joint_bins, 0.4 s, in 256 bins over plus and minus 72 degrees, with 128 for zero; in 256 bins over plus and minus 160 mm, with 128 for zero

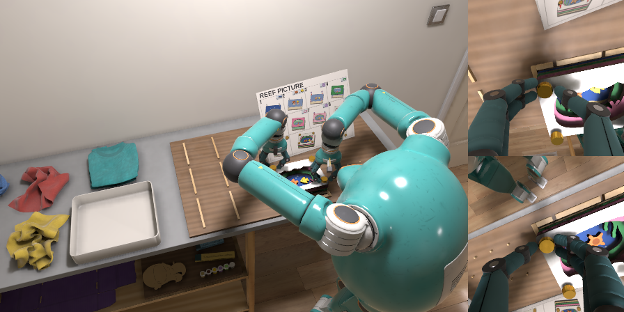R joints 78 49 -62 136 84 -98 61, 284 -97 101, -2 0 -100, 76 65 -1, 26, tips 0 -22 146, 12 20 146, -12 22 147. L joints 102 32 -84 88 -85 80 -58, 462 -12 101, 0 -1 -100, -70 -71 0, 26, tips 0 22 145, 12 -21 146, -12 -21 146. Torso joints 469. Base. Camera -181 785 1174, 52 -48 -71, -70 -71 -4

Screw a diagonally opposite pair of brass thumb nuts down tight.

128 129 128 128 128 128 130 30 128 132 128 128 124 129 128 124 128 128 128 128 128 128 128 125 32 128 124 128 128 132 128 128 132 128 128 128 128 128
